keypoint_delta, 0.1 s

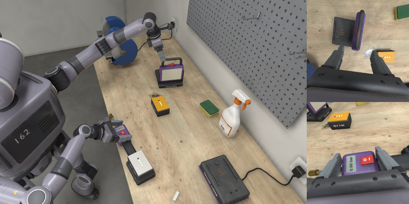R -131 856 622, 75 50 44, 50 -1 -86, 89. L 50 688 1000, 31 95 6, 15 1 -99, 70. Camera 920, 1 73 69, 100 -1 0

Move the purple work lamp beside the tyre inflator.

R500499499504499494495502512 L508536505501499498501501498
